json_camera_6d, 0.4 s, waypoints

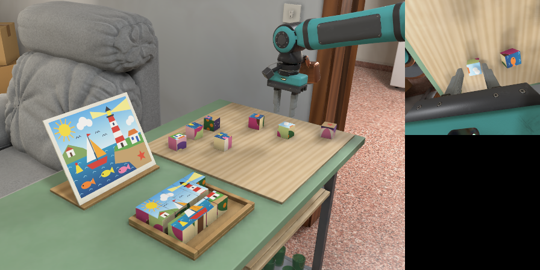R 252 -75 1303, -1 91 41, -75 -28 59, 43. Camera 577, 1 -91 -42
{"arm": {"position": [0.252, -0.075, 1.303], "rotation": [-0.656, 0.301, -0.692, -0.755, -0.278, 0.594], "gripper": 0.043}}

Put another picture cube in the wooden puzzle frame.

{"arm": {"position": [0.269, -0.067, 1.327], "rotation": [-0.661, 0.306, -0.685, -0.750, -0.279, 0.600], "gripper": 0.043}}
